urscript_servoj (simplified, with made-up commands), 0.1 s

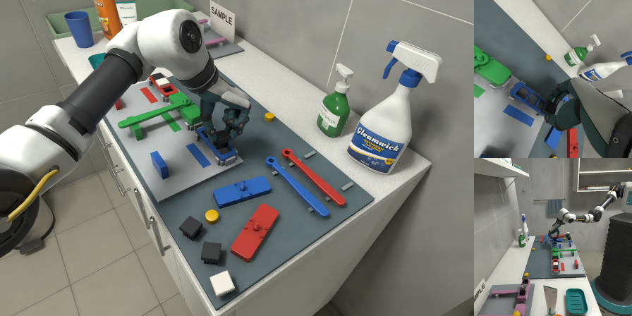R joints 51 2 51 -20 -80 30, 643 -316 90, -17 -2 -98, 81 -57 -13, 23, tips 15 28 124, 24 65 125, 5 66 125, -10 42 56, -22 42 51. Torso joints 449. Base. Camera 223 -492 485, 66 22 -71, 36 -93 4
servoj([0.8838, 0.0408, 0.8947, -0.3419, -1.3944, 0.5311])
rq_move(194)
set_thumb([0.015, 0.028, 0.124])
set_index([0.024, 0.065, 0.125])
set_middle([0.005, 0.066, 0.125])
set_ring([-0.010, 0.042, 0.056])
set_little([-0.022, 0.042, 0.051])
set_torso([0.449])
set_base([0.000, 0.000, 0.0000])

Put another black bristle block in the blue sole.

servoj([0.9448, 0.0366, 0.7716, -0.3602, -1.3417, 0.5458])
rq_move(233)
set_thumb([0.019, 0.060, 0.111])
set_index([0.022, 0.050, 0.120])
set_middle([0.005, 0.051, 0.118])
set_ring([-0.011, 0.042, 0.056])
set_little([-0.021, 0.041, 0.051])
set_base([0.000, 0.000, -0.0001])
